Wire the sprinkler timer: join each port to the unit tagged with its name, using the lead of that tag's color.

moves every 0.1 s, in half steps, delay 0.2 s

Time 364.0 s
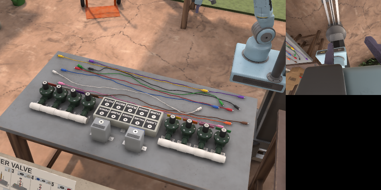C544 R592758703501600499530501596072e653667666

hold
B502500503
B508500510
B517500521
B527499531
B535498541
B542497549
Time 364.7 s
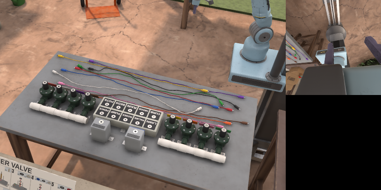C544 R584758699500600499524501597072e646667665

B549494557
B555491563
B559488568
B562484572
B564480575
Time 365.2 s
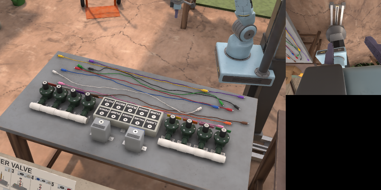C544 R551758682501600499502501600072e620667664

B565476576
B563473576
B560469575
B554467571
B549468566
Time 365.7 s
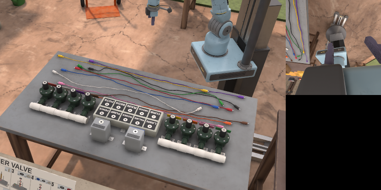C544 R517758660501600500473501596072e588667662

B542469561
B535470554
B529474546
B522479536
B514485527
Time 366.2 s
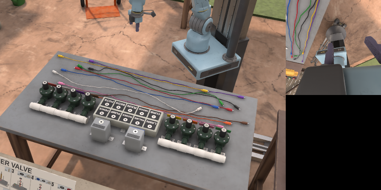C544 R498758644501600500453501588072e567667661

B505494517
hold
hold
hold
hold
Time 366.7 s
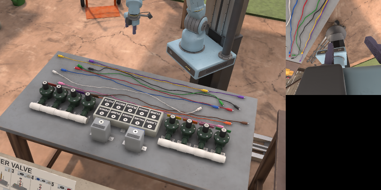C544 R497758640501600500448501586072e564667661

hold
hold
R507500480502494499460
R517500458502488499460
R527502436504482499460
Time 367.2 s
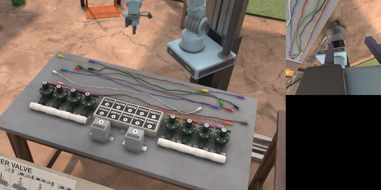C544 R497758639501600500447501585069e564667660

R539502424504478499468
R550502416506474498500
R558502420506474498500
R567504426506474498500
R574502436505474496500
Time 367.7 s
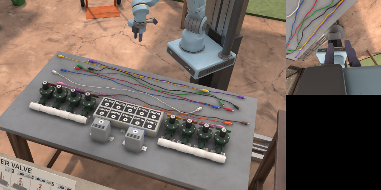C544 R508758619502600505430497571027e567668654

R582502443505472496500
R583502451506474498500
R588502458506474498500
R587502466503476498500
R571500478503482498500
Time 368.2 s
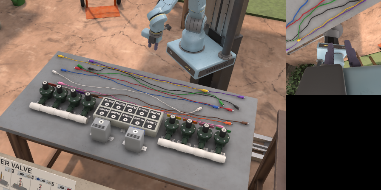C544 R531759604502599512414496552027e574667652

R552500487503488498500
R527502493502494499500
R508500497500498500500
R500500500
hold
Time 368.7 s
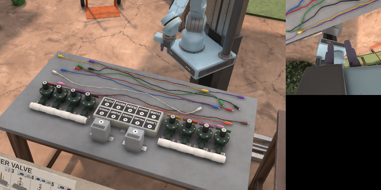C544 R542759600501599514410495542027e578666653

R496500501500498500500
R475504510503494500500
R451510521507486502500
R428516530511480505500
R414518535514476505500
R405522540516474505500e472516468
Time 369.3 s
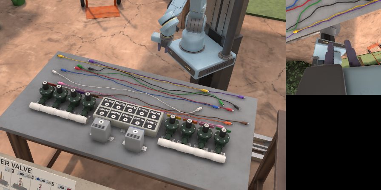C544 R535761603499599517407493535027e575667651

R402522542515472507500
R400522543515470507500
R397522545516470505500
R396522541515470507500
R398522540515470507500
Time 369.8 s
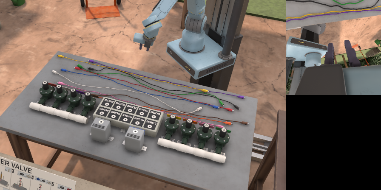C544 R509766615489595529401486509027e565672643

R401522540515472507500
R399524542516472508500
R401522540515470507500
R402522539515470507500
R398524540515470507500
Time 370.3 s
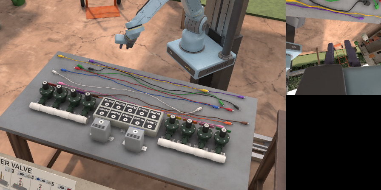C544 R481773626475590537404482479027e551680638

R401524538515472507500
R399524539515470507500
R398526537515470507500
R397528538516470508500
R401528538516470508500
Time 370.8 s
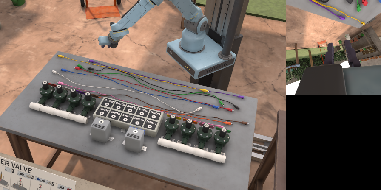C544 R454780637460583540415482451027e535690637

R403528536515470507500
R402528535515470507500
R402532535515470507500
R403532534515470507500
R402534535515468507500
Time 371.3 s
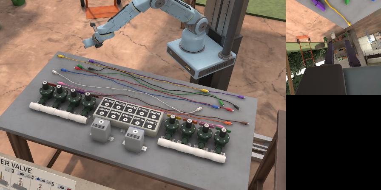C544 R427788648445574538433487427027e519704639

R405538532515470507500
R408542530515470507500
R414546525515470507500
R435544520511476505500
R457538512508482504500
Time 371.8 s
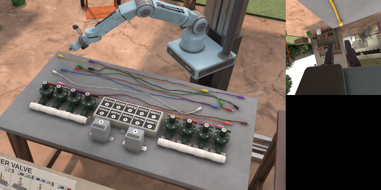C544 R401799657431566531456496410027e503722646

R478520504
R493508498
hold
hold
R489508498500498500500
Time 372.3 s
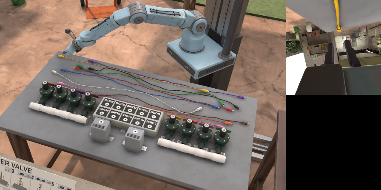C544 R393805660427563526466500406027e499730648

R477516499
R468528501
R466534500500498500500
R473534500
R483528500
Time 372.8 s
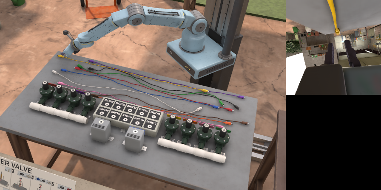C544 R387810660427563526467500406027e495738653

R492514499
R497506500
hold
hold
R500502500
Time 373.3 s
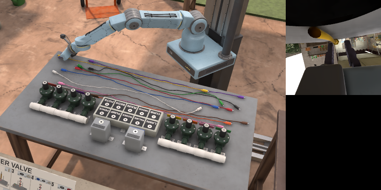C544 R384815660427563525468500405027e493743654

R500504500
R500508500
R500510500
R500510500
R500510500
R500500500
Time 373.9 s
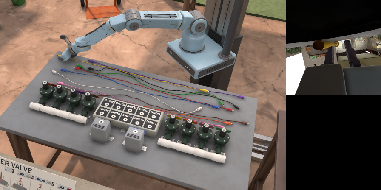C544 R384816660426563525468500405026e493744654

hold
hold
hold
hold
hold
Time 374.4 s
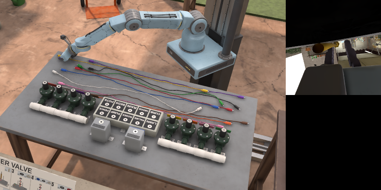C544 R384816660426563525468500405027e493744654

R500502500500500500473
hold
R501502502
hold
hold
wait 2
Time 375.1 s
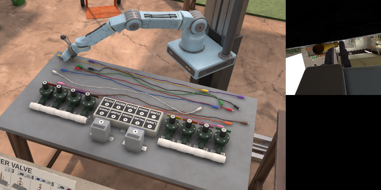C544 R384816660426563525468500405013e493744654

hold
R510480497495504496500
R522460493489508495500
R536442488482514493500
R548448487480516490500
R558450485476518488500
R563456481476520488500
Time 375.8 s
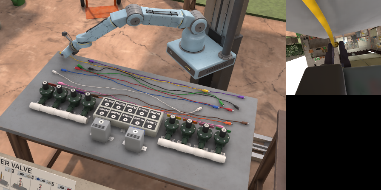C544 R390807658431568524461493408013e497730655

R565460480473520487500
R572462480472522486500
R576464479472522486500
R579468472472522486500
R583472464472522486500
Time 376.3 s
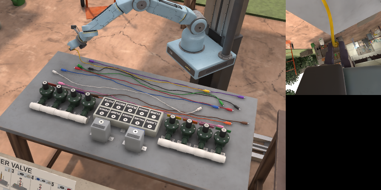C544 R408796653443580518443478421013e506709659

R587472454472522486500
R589476442472522486500
R592478436471522487500
R589482432473522487500
R589482428475520486500
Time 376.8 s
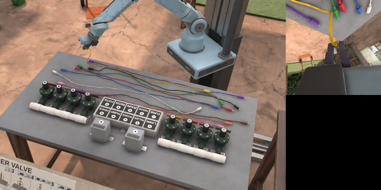C544 R432788640456590506426468441013e518694661

R586486425476518488500
R583488424477516489500
R581488421477516489500
R579490422480516490500
R581492418480516490500
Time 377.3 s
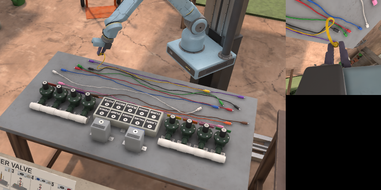C544 R455784620466594492414465463013e529685657

R579492418480514490500
R577494419481512491500
R577494416481514491500
R576494415483514490500
R574494414483514490500
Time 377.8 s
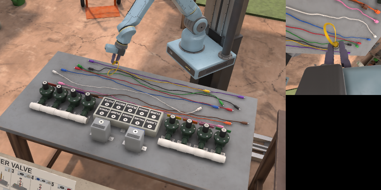C544 R477782598472594479407468482013e538681650

R574496414481512491500
R572496413481512491500
R570496409481514491500
R567498409480514490500
R564498408480514490500
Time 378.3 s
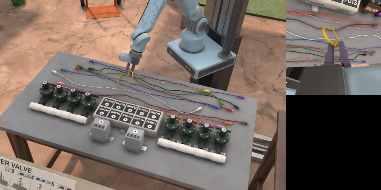C544 R497780574477591467403475500013e546681641

R562498402479516491500
R556502400480516493500
R549504397481514491500
R535510392481514491500
R521514393481514491500
